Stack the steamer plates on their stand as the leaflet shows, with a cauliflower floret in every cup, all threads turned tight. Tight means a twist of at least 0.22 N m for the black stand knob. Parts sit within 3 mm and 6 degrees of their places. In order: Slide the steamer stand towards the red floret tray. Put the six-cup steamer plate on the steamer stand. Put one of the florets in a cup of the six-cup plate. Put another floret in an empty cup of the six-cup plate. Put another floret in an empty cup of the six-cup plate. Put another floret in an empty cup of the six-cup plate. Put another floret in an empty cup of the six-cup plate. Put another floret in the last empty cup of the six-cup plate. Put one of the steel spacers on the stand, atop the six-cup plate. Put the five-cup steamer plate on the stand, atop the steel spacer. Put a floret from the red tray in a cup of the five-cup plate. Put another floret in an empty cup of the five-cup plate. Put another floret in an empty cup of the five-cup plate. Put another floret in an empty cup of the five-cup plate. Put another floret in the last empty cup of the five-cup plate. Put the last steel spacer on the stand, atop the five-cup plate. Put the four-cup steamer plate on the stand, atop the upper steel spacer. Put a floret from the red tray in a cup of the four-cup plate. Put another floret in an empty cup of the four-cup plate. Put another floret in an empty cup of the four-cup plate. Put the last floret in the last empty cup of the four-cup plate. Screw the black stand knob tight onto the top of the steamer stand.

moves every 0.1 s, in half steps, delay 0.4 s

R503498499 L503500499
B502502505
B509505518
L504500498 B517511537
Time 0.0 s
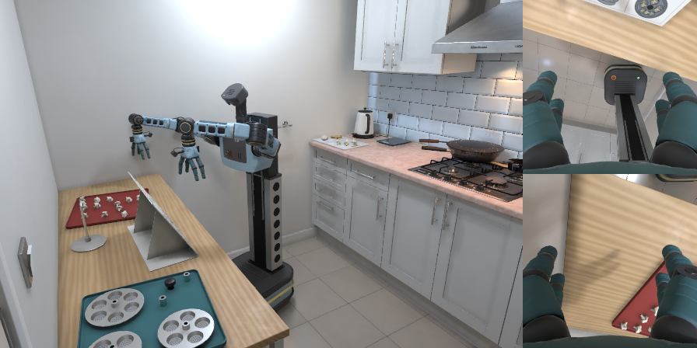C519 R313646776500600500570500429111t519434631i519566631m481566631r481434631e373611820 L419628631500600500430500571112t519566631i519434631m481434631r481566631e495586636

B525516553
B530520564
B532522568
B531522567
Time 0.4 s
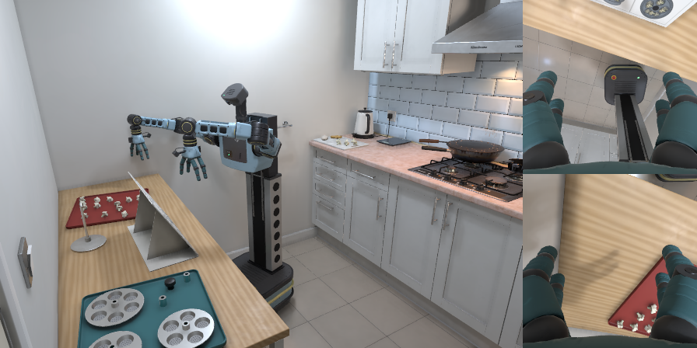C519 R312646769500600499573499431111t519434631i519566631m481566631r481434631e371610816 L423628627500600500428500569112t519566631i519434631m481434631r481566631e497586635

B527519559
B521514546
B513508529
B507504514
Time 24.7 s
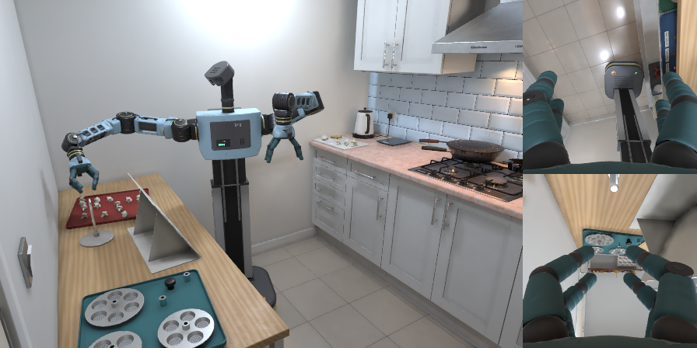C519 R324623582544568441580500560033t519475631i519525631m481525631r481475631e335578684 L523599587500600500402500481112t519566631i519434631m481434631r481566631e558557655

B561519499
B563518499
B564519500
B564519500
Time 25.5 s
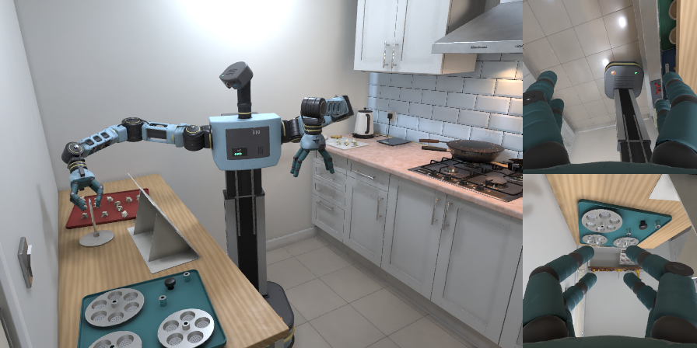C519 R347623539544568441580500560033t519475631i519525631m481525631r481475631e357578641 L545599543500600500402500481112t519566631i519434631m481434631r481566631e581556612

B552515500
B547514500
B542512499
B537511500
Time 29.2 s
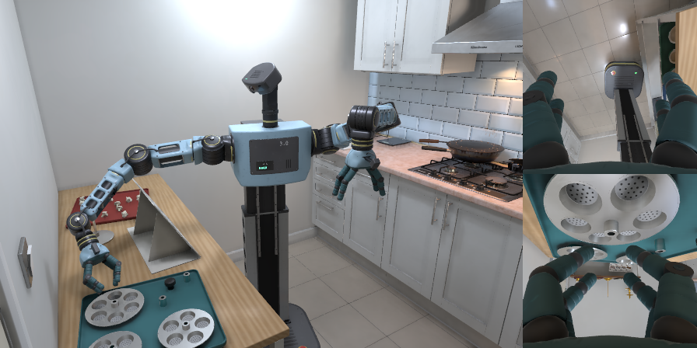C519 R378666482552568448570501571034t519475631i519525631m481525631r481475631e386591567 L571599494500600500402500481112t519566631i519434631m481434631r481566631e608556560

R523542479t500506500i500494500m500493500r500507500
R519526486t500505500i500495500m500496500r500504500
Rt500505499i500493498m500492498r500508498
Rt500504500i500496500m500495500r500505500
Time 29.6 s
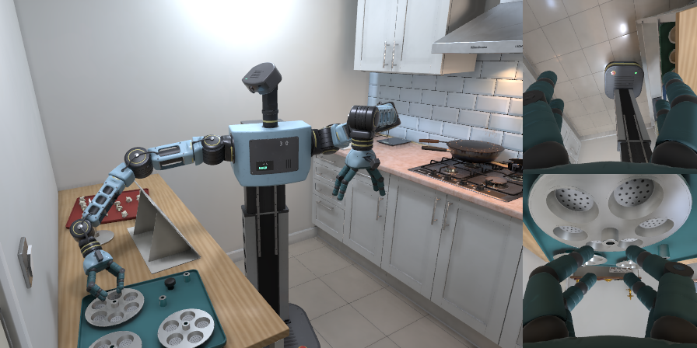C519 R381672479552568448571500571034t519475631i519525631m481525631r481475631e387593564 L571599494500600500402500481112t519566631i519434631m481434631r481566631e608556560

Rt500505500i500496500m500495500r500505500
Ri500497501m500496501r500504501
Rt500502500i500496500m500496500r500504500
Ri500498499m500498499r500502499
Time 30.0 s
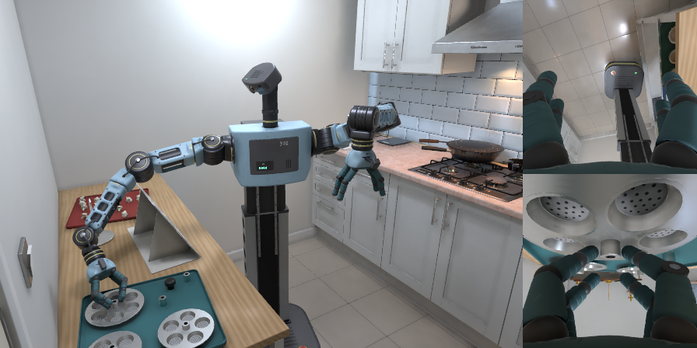C519 R384676476552568448571500571024t519480631i519520631m481520631r481480631e388596560 L571599494500600500402500481112t519566631i519434631m481434631r481566631e608556560

Rt500506498i500492497m500492497r500508497
Rt500510496i500486494m500487494r500513494
R501494503t500511496i500484494m500486494r500514494
R501474503t500511496i500484494
R501446503
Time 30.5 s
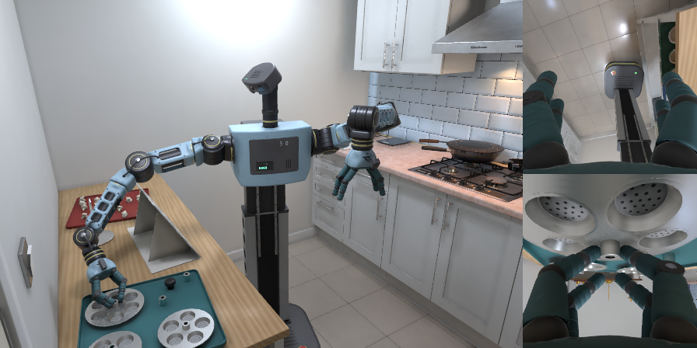C519 R384676476552568448571500570017t519483631i519517631m481514631r481486631e388596560 L571599494500600500402500481112t519566631i519434631m481434631r481566631e608556560

R502402504500504500500
R502362504500508500500
R503332507500516500500
R503316507500524500500e483454594
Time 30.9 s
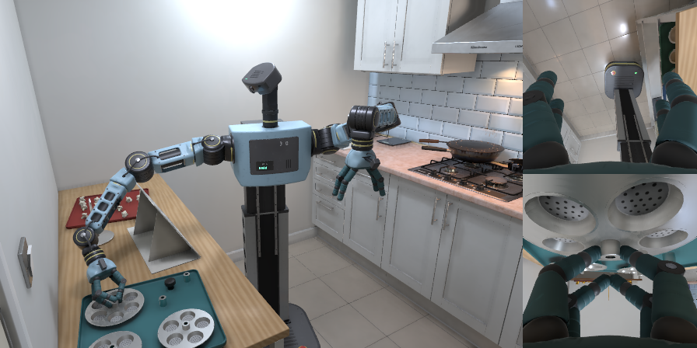C519 R384676476552568448571500570015t519485631i519516630m481506628r481494628e388596560 L571599494500600500402500481112t519566631i519434631m481434631r481566631e608556560

R503314507500528500500
R502320504500530500500
R502350504498526499500
R502386504498520499500
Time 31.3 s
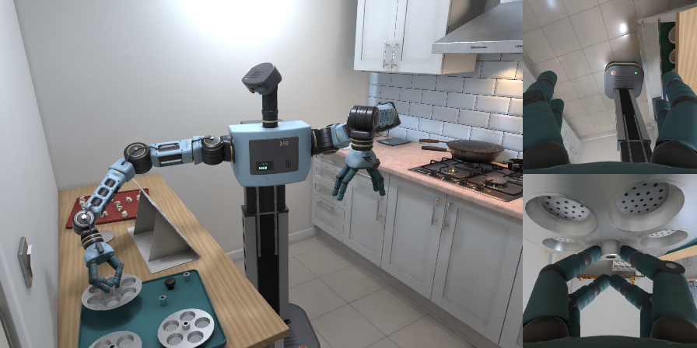C519 R384659476550568446574500568015t519485631i519517631m481506628r481494628e385589570 L571599494500600500402500481112t519566631i519434631m481434631r481566631e608556560

R502430504498512499500
hold
hold
hold
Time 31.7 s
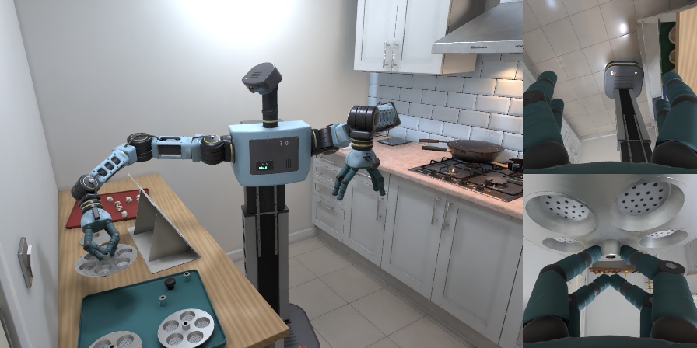C519 R384632477540568439583501556015t519485631i519517631m481506628r481494628e384582583 L571599494500600500402500481112t519566631i519434631m481434631r481566631e608556560

hold
hold
B498499500
B492497500
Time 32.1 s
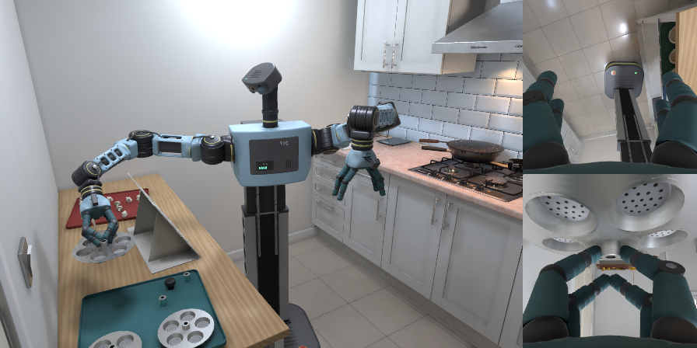C519 R384623477537568437586500551015t519485631i519517631m481506628r481494628e384580585 L571599494500600500402500481112t519566631i519434631m481434631r481566631e608556560

B482495500
B472492500
B463489500
B455486501
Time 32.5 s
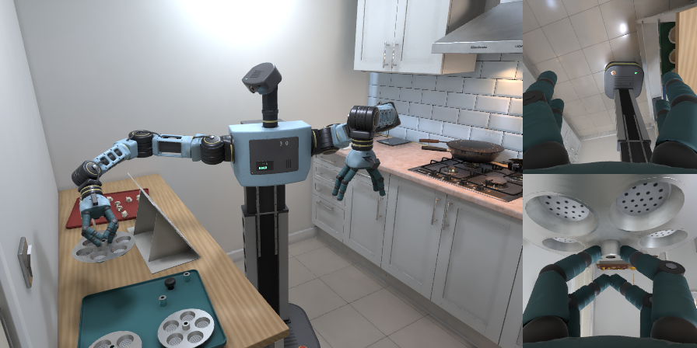C519 R384623477537568437586500551015t519485631i519517631m481506628r481494628e384580586 L571599494500600500402500481112t519566631i519434631m481434631r481566631e608556560

B447484501
B441482501
B437481500
B433480500
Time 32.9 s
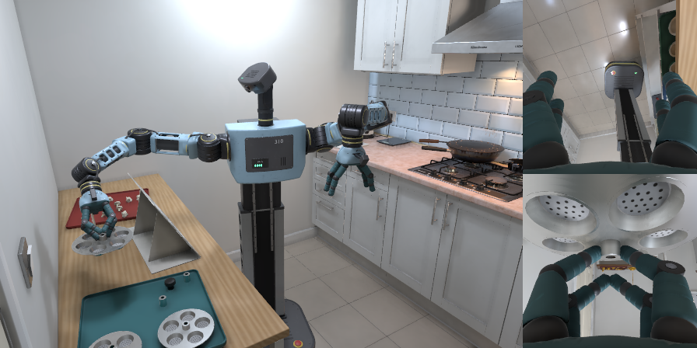C519 R378623488537568437586500551015t519485631i519517631m481506628r481494628e379580596 L565599506500600500402500481112t519566631i519434631m481434631r481566631e603556570

B430479500
B429478501
B430478501
B432479501
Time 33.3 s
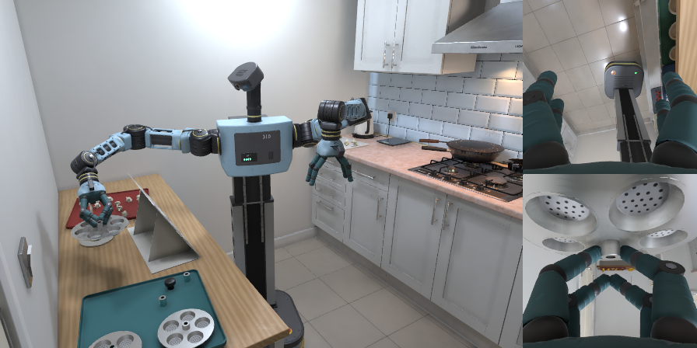C519 R366623510538568437586500551015t519485631i519517631m481506628r481494628e368580616 L553599528500600500402500481112t519566631i519434631m481434631r481566631e592556591

B435481500
B440482500
B446484500
B453485501
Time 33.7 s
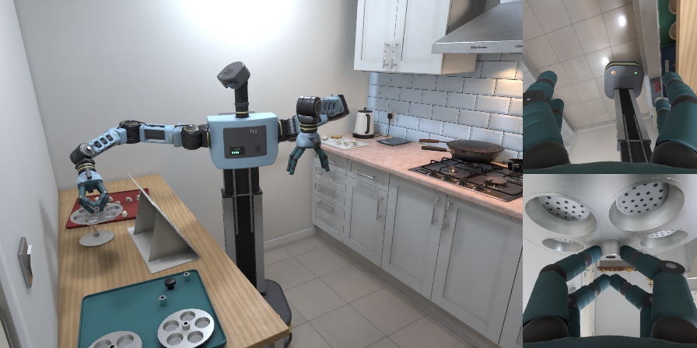C519 R352623537538568437586500552015t519485631i519517631m481506628r481494628e354580642 L539599555500600500402500480112t519566631i519434631m481434631r481566631e578556618

Ri500483494 B461488501
B470491500
B479494500
B489496500
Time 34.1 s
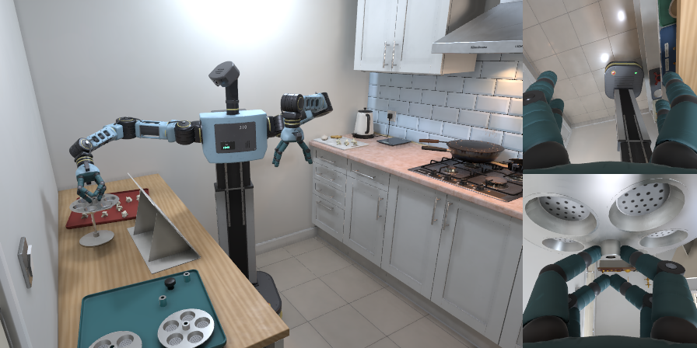C519 R340623559538568437586500552015t519485631i519517631m481506628r481494628e341581665 L528599577500600500402500480112t519566631i519434631m481434631r481566631e566556641

hold
R504498498
hold
hold
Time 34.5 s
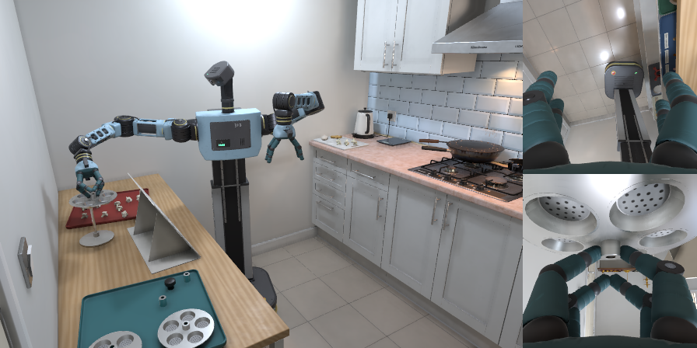C519 R335623570538568437586500552015t519485631i519516631m481506628r481494628e335581677 L522599588500600500402500480112t519566631i519434631m481434631r481566631e559557653

hold
hold
hold
hold
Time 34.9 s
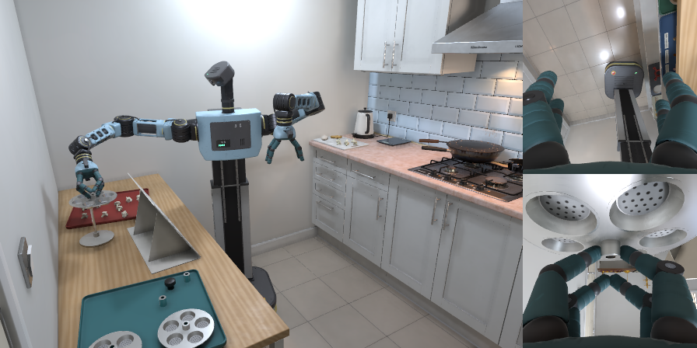C519 R335623568538568437586500552015t519485631i519516631m481506628r481494628e334581678 L522599587500600500402500480112t519566631i519434631m481434631r481566631e558556654

R499498504
R488500525500506500500
R470504552500512500500t500510497i500483493
R445510589500520500500
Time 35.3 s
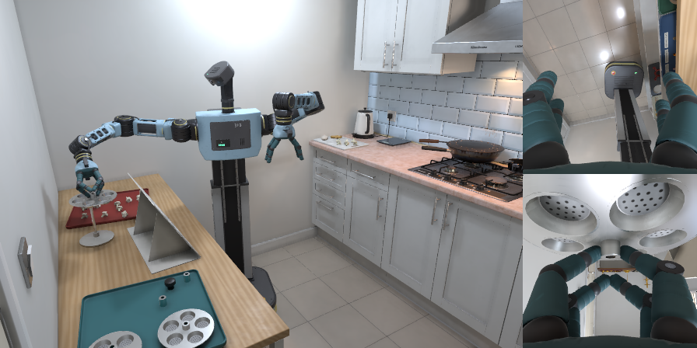C519 R335623569538568437586500552015t519485631i519516631m481506628r481494628e334580678 L522599588500600500402500480112t519566631i519434631m481434631r481566631e559556654

R428516615500524500500
R428516615500524500500
R440514597500520500500
R463510562500514500500
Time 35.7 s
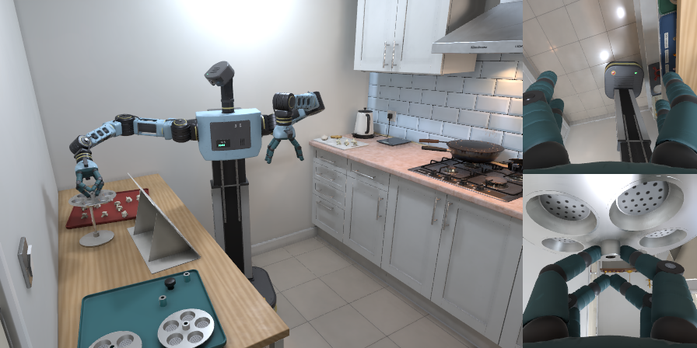C519 R332624573536568436587500549015t519485631i519516631m481506628r481494628e334580681 L522599587500600500402500480112t519566631i519434631m481434631r481566631e559556654

R480504533
hold
hold
L502498504
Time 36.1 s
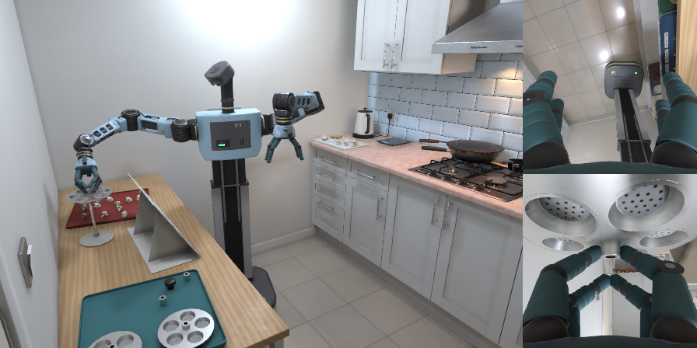C519 R321626589527567431593501537015t519485631i519516631m481506628r481494628e337577695 L522599588500600500402500480112t519566631i519434631m481434631r481566631e559556654

hold
R501498503
R500502500
R497506498503498499500
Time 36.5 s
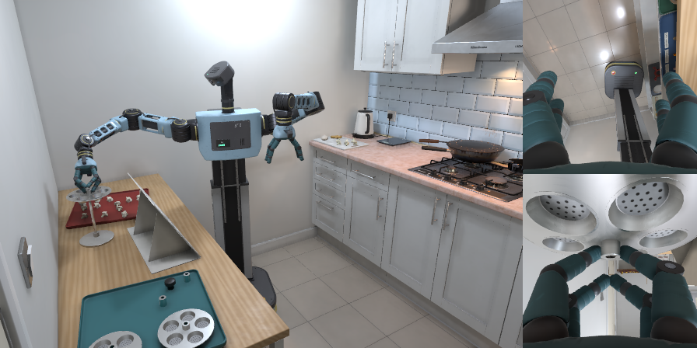C519 R319627591526568431594500535015t519485631i519516631m481506628r481494628e338576698 L522599587500600500402500480112t519566631i519434631m481434631r481566631e558556654

R497508498e493514486
R496510499e495512489
R499510502
R501512503
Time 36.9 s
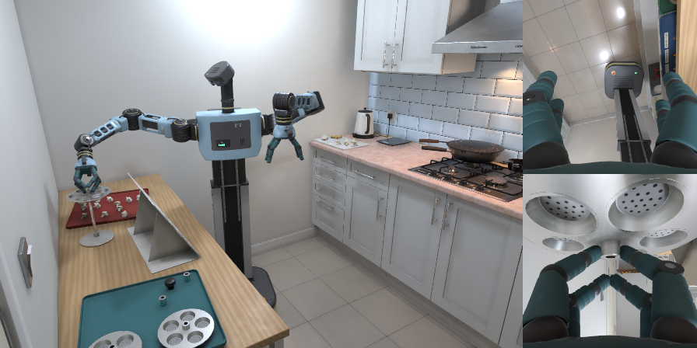C519 R319627591526568431594500535015t519485631i519516631m481506628r481494628e338576697 L522599588500600500402500480112t519566631i519434631m481434631r481566631e559556654

R502512504
R502514504
R503512502
R502512501
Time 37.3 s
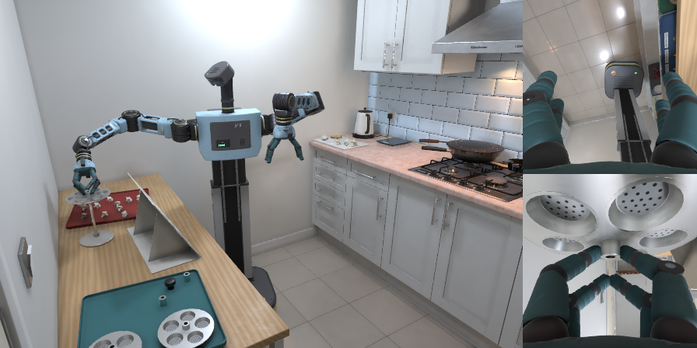C519 R318629591527568432593500536015t519485631i519516631m481506628r481494628e337578696 L522599587500600500402500480112t519566631i519434631m481434631r481566631e558556654

R501514503
R501514503
R502512504
R502508504
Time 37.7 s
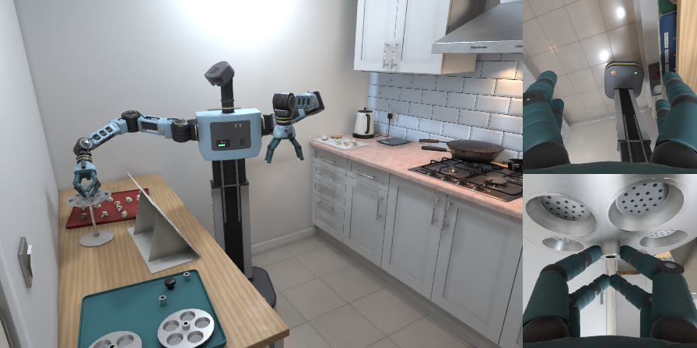C519 R319632591527568432593500536015t519485631i519516631m481506628r481494628e337579696 L522599587500600500402500480112t519566631i519434631m481434631r481566631e558556654

hold
hold
hold
hold
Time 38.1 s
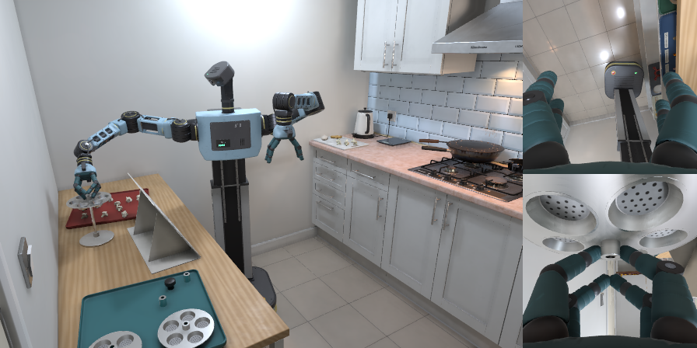C519 R318634591527568432593500536015t519485631i519516631m481506628r481494628e337579695 L522599588500600500402500480112t519566631i519434631m481434631r481566631e558556654

R502516504
R502536504
R502560501
R502576501
R501586503
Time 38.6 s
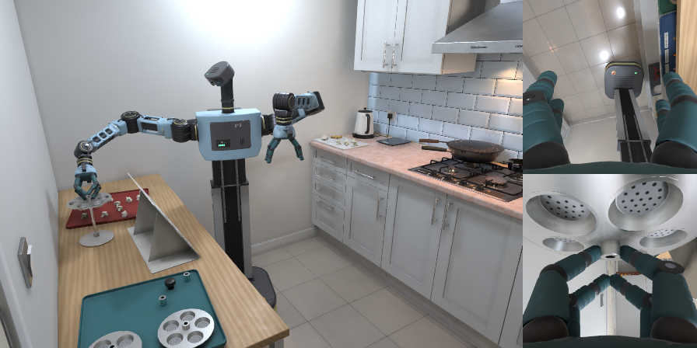C519 R318635591527568432593500536015t519485631i519516631m481506628r481494628e337579695 L522599587500600500402500480112t519566631i519434631m481434631r481566631e558556654

R502592504
R501592506
R502590504e495540475 Le500500500
R501582506
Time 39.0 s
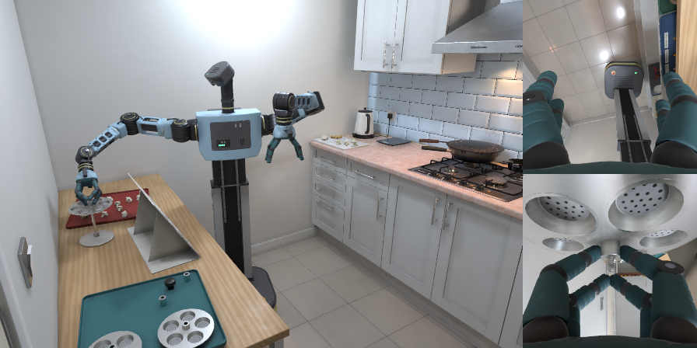C519 R318641591527568432593500536015t519485631i519516631m481506628r481494628e336582694 L522599587500600500402500480112t519566631i519434631m481434631r481566631e558556654

R502570504i501482492
R502554504
R502540504t500507498i501487495m500494498r500506498
R501524503t500503499i500496499m500498499r500502499
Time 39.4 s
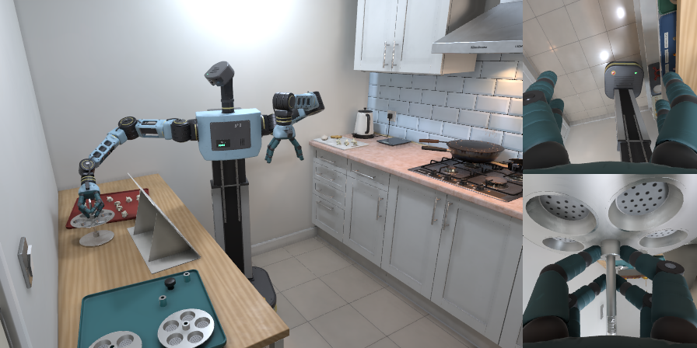C519 R318657591527568432593499536015t519485631i519516631m481506628r481494628e335587690 L522599587500600500402500480112t519566631i519434631m481434631r481566631e559556654

Rt500499500i500501500m500501500r500499500
Rt500497500i500504500m500503500r500497500
Rt500495500i500505500m500505500r500495500
Rt500490500i500510500m500514502r500486502
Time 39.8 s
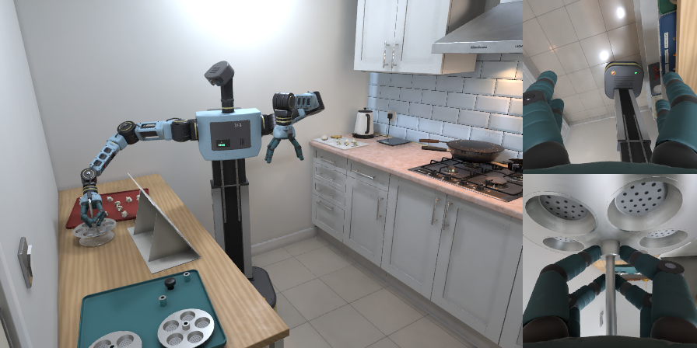C519 R319667591527568432593500536015t519485631i519516631m481506628r481494628e335591687 L522599587500600500402500480112t519566631i519434631m481434631r481566631e559556654

Rt500493499i500506500m500514502r500486502
Ri500503500m500512502r500488502
Rt500499500m500507501r500493501
Rm500504501r500496501
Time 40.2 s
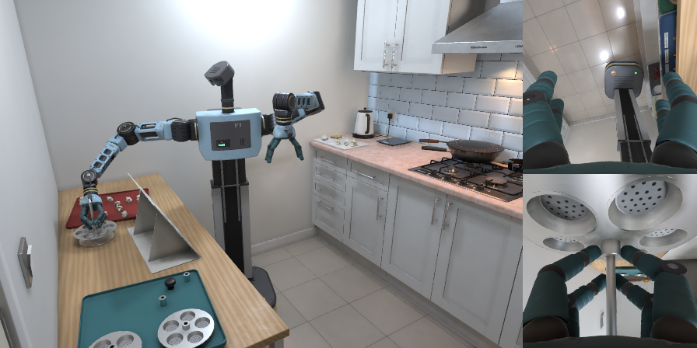C519 R318669591527568432593500536022t519482632i519520631m481509628r481491628e335592687 L522599588500600500402500480112t519566631i519434631m481434631r481566631e559556654

R501496506
R494486523
R485472543m500501500r500499500
R472458570503496502500
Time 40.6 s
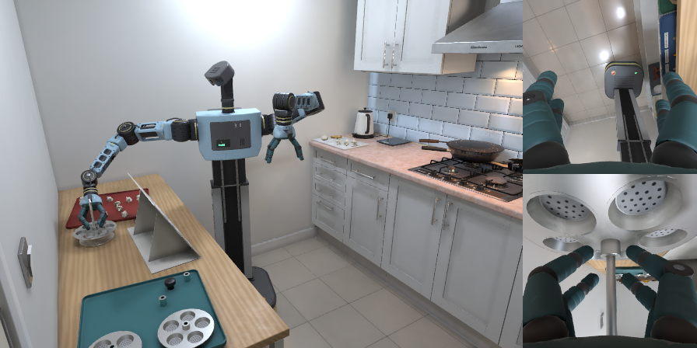C519 R318669591527568432593500536034t519475631i519526631m481522630r481478630e335592686 L522599587500600500402500480112t519566631i519434631m481434631r481566631e559556654

R458454595508492506500
R438466615527478513500
R419486628547462524500e498462492
R404506633565448536500
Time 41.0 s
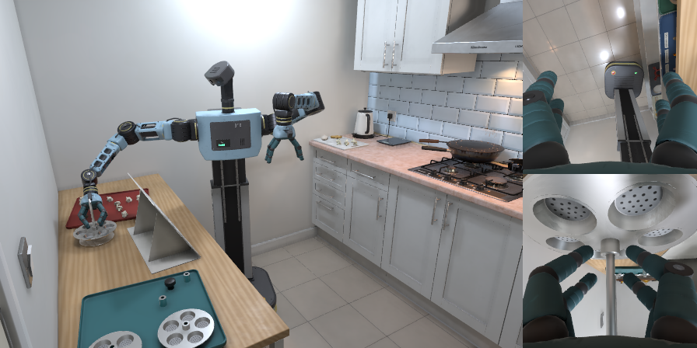C519 R318668593527568432593500536034t519475631i519525631m481524631r481476631e335591689 L522599587500600500402500480112t519566631i519434631m481434631r481566631e559556654

R395520634573442546500
R396526633573440553500
R403526627566442556500
R420522605553450550500
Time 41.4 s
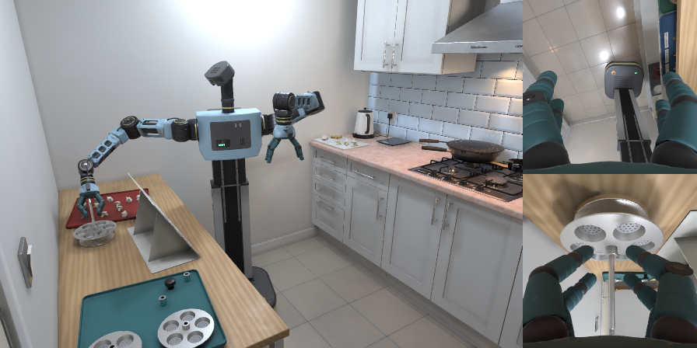C519 R309662609528577442590501544034t519475631i519525631m481525631r481475631e336586694 L522599588500600500402500480112t519566631i519434631m481434631r481566631e559556654

R440516582538462540500
R464508550523476527500
R482504527
hold
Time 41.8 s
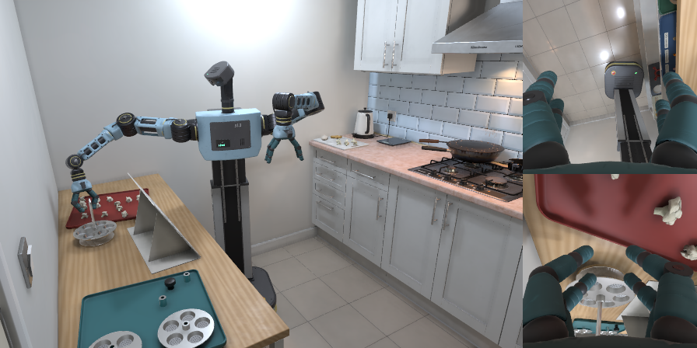C519 R293667630517597481572501570034t519475631i519525631m481525631r481475631e335580687 L522599587500600500402500480112t519566631i519434631m481434631r481566631e558557654

hold
hold
R502522504
R502544504
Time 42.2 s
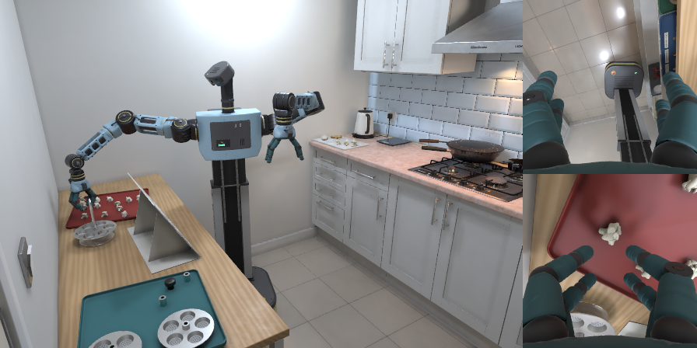C519 R285669640501600499559500581034t519475631i519525631m481525631r481475631e335577685 L522599588500600500402500480112t519566631i519434631m481434631r481566631e559556654

R503562502
R502564501t500507500i500494500m500494500r500505500e493534474
R502548501t500503500i500497500m500498500r500502500
Rt500505498i500492498m500493498r500507498
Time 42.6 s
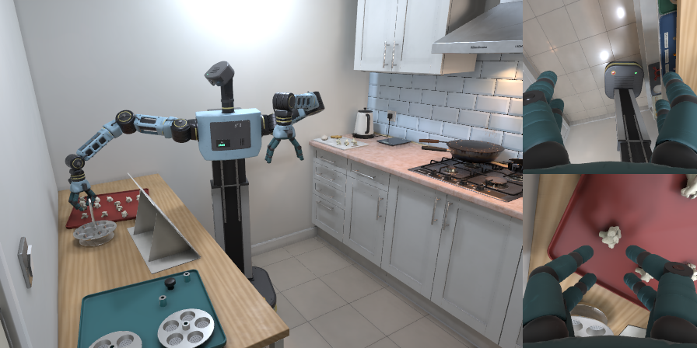C519 R285669641500600500558500581034t519475631i519525631m481525631r481475631e335577685 L522599588500600500402500480112t519566631i519434631m481434631r481566631e559556654

Rt500506500i500495500m500495500r500504500
R502500504t500505500i500495500
Rt500498500i500501500r500503501
Ri500501500m500496501r500503501
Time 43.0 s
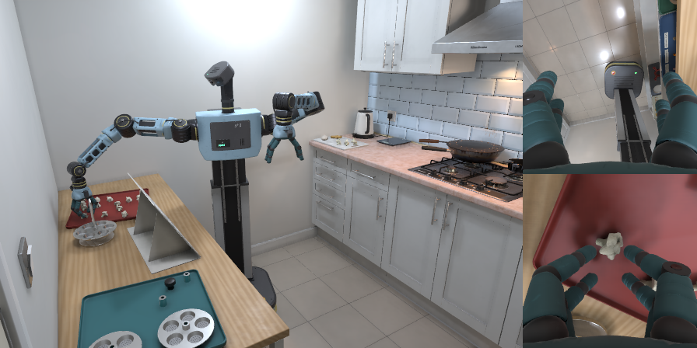C519 R285679641501600500558500581027t519479631i519522631m481522631r481478631e334582681 L522599587500600500402500480112t519566631i519434631m481434631r481566631e558557654

Rr500504500
Rt500504499i500495499m500497499r500502499
Rt500508498i500490497m500494497r500506497
R502494501t500509499i500488497m500493497r500507497
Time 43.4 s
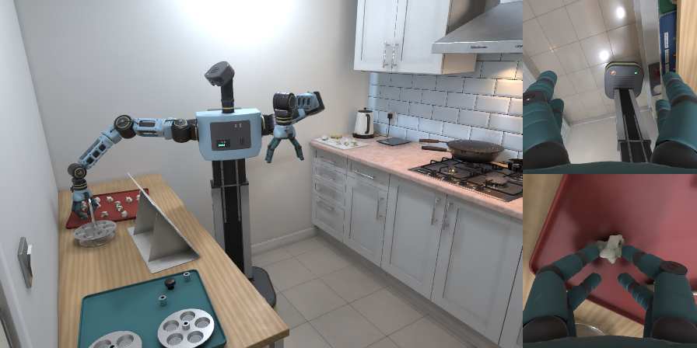C519 R285680641500600500558500581023t519481631i519520631m481517631r481482631e334583681 L522599588500600500402500480112t519566631i519434631m481434631r481566631e559557654

R502478501
R503456499500502500500
R507426483500514500500t500506498i500489496m500499499
R512402457500530500500
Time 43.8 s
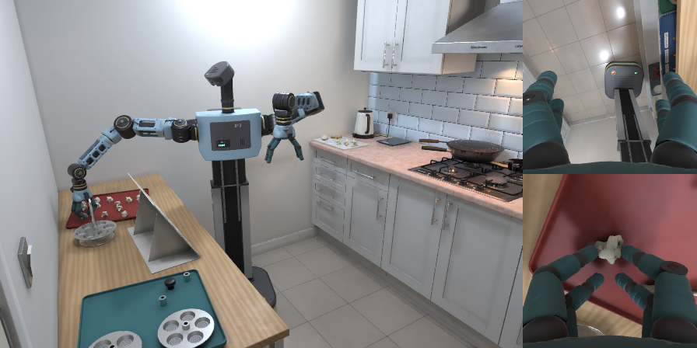C519 R285680641500600500558500581023t519480630i519520631m481513630r481485630e334583681 L522599587500600500402500480112t519566631i519434631m481434631r481566631e558557654

R520390424500554500500
R526388397500574500500e500482471
R530392376500588500500e498496453
R533398365498594499500e495512439
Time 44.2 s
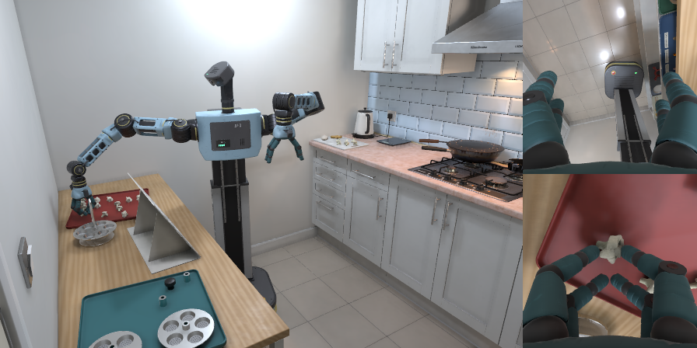C519 R285675640500600500560500580021t519481631i519519631m481508628r481491628e335580683 L522599587500600500402500480112t519566631i519434631m481434631r481566631e558557654

R536406363498598499500
R542418362498600499500
R551440363498604499500
R560468364498604499500
